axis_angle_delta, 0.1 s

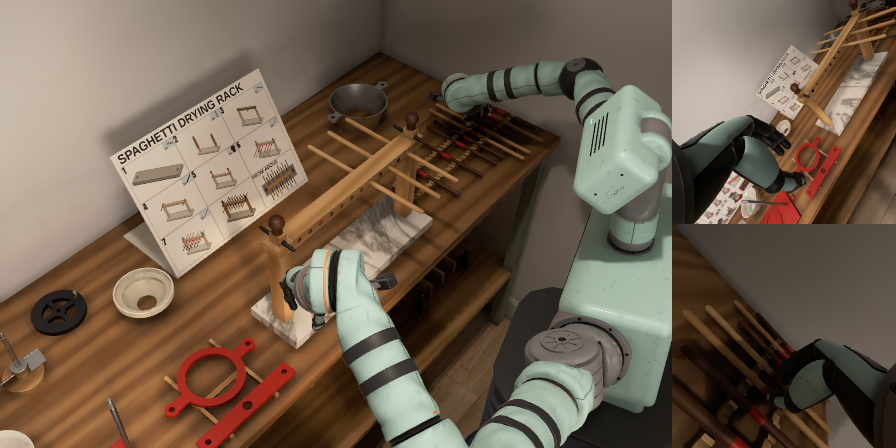R 464 -627 49, -3 -10 -99, -27 -96 11, 17, tips 13 24 104, 18 54 105, 3 54 105. L 440 330 386, 0 0 -100, -87 50 0, 35, tips 12 -16 105, 18 -63 105, 4 -63 105. Base. Camera 115 905 1250, 30 -63 -72, -90 -44 1

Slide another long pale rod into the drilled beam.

right position: 0.0 -0.1 -0.8; gripper: 1.7; thumb: 0.0 0.0 0.0
left position: 0.0 0.0 0.0; rotation: -1.00 -0.02 0.02 0.1; gripper: 3.4; thumb: 0.0 0.1 0.0; index: 0.0 -0.1 0.0; middle: -0.1 0.0 0.1
base: 0.0 0.0 0.0
